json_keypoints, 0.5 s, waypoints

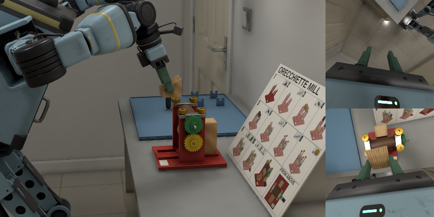R 454 -394 217, 37 3 -93, 8 -100 0, 49. L 383 401 254, 0 0 -100, -89 -45 -1, 47. Base. Camera 279 -1715 543, 12 95 -28, 99 -12 -1
{"right": {"points": [409.5, -397.2, 328.2, 451.2, -359.2, 216.8, 456.6, -428.0, 216.7]}, "left": {"points": [382.8, 400.5, 373.7, 353.5, 386.0, 253.5, 413.2, 415.9, 253.9]}, "base": [0.0, 0.0, 0.000]}

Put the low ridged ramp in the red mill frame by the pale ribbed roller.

{"right": {"points": [400.6, -405.9, 206.9, 444.6, -375.4, 95.5, 445.7, -434.5, 95.5]}, "left": {"points": [383.5, 400.5, 373.5, 354.1, 386.1, 253.3, 413.8, 416.0, 253.7]}}
